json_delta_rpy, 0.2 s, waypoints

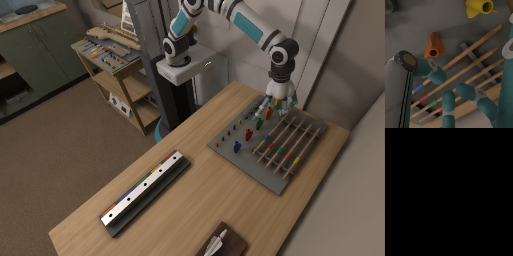R 712 37 101, 15 2 -99, 99 2 15, 20, tips 0 -18 132, 109 -35 133, 11 14 133, -11 14 132, -109 -35 133. Base. Camera 977 -563 718, -55 34 -76, 63 76 -11

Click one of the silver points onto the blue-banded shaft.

{"arm": {"position": {"x": -43.1, "y": 38.5, "z": 4.3}, "rotation": {"roll": 0.2, "pitch": 3.5, "yaw": -5.0}, "grip": 0.14, "thumb": {"thumb_x": 0.0, "thumb_y": -0.5, "thumb_z": 0.0}, "index": {"index_x": 3.9, "index_y": -1.3, "index_z": -3.8}, "middle": {"middle_x": 0.5, "middle_y": 0.6, "middle_z": 0.0}, "ring": {"ring_x": -0.2, "ring_y": 1.0, "ring_z": 0.1}, "little": {"little_x": -3.9, "little_y": -1.3, "little_z": -3.7}}, "base": {"forward": -0.1, "left": 0.1, "turn_left": 0.0}}
